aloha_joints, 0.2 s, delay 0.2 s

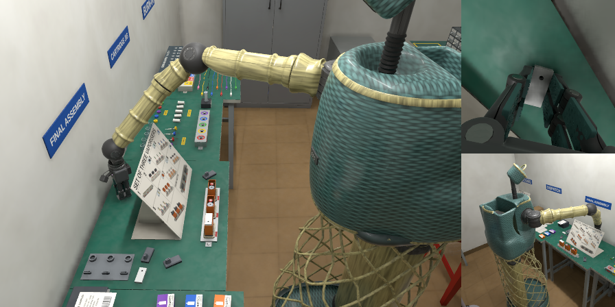R joints 94 32 35 66 -58 -45 -10, 868 -392 22, 0 0 -100, 49 -87 0, 26. Torso joints 813. Base. Camera 536 809 1104, -9 -79 -60, -99 11 0
[1.634, 0.559, 0.616, 1.155, -1.020, -0.782, -0.176, 0.23, 0.813, 0.000, 0.000, 0.000]

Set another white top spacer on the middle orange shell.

[1.713, 0.582, 0.605, 1.230, -1.038, -0.809, -0.195, 0.16, 0.812, 0.000, 0.000, 0.000]
